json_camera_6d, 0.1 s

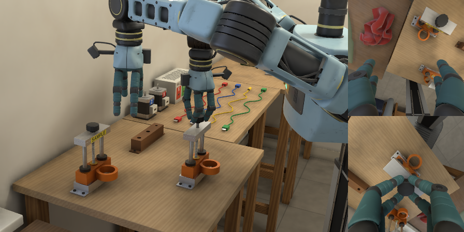R 66 -1 1237, -2 93 37, 37 35 -86, 6, tips 19 -11 130, 19 12 130, -19 12 130, -19 -12 130. L -105 -36 1049, -4 93 36, 3 -36 93, 112, tips 19 66 131, 19 -66 131, -19 -66 131, -19 66 131. Base. Camera 1477, 4 -93 -36
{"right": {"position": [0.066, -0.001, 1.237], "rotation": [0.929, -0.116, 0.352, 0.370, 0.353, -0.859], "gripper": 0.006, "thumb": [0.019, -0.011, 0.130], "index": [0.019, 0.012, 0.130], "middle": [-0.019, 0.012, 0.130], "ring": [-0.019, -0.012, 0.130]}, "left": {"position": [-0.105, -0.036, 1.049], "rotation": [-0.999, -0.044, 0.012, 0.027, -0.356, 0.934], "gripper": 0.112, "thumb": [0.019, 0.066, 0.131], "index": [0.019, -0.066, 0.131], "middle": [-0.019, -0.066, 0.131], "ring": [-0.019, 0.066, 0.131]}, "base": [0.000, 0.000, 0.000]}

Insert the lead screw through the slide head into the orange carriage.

{"right": {"position": [0.064, 0.000, 1.236], "rotation": [0.991, -0.021, 0.133, 0.131, 0.369, -0.920], "gripper": 0.000, "thumb": [0.019, -0.006, 0.129], "index": [0.020, 0.003, 0.127], "middle": [-0.018, 0.003, 0.127], "ring": [-0.018, -0.004, 0.126]}, "left": {"position": [-0.105, -0.035, 1.049], "rotation": [-0.999, -0.043, 0.013, 0.028, -0.357, 0.934], "gripper": 0.112, "thumb": [0.019, 0.066, 0.131], "index": [0.019, -0.066, 0.131], "middle": [-0.019, -0.066, 0.131], "ring": [-0.019, 0.066, 0.131]}, "base": [0.000, 0.000, 0.000]}
